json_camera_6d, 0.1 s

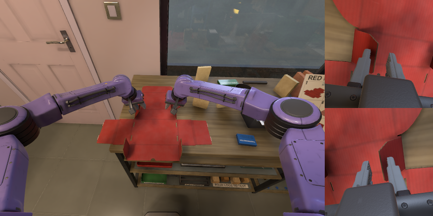R 44 -7 743, -22 40 89, 97 18 16, 30. L -119 -9 745, 23 40 88, 97 -15 -19, 31. Base. Head 0 47. Camera 1394, 0 -68 -73
{"right": {"position": [0.044, -0.007, 0.743], "rotation": [0.095, -0.898, 0.431, 0.971, 0.179, 0.159], "gripper": 0.030}, "left": {"position": [-0.119, -0.009, 0.745], "rotation": [-0.054, -0.903, 0.427, 0.971, -0.147, -0.188], "gripper": 0.031}, "base": [0.000, 0.000, 0.000], "head": [0.001, 0.820]}

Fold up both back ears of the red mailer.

{"right": {"position": [0.023, 0.010, 0.763], "rotation": [0.131, -0.892, 0.433, 0.935, 0.257, 0.246], "gripper": 0.030}, "left": {"position": [-0.098, 0.009, 0.764], "rotation": [-0.091, -0.897, 0.433, 0.935, -0.227, -0.273], "gripper": 0.030}, "base": [0.000, 0.000, 0.000], "head": [0.001, 0.820]}
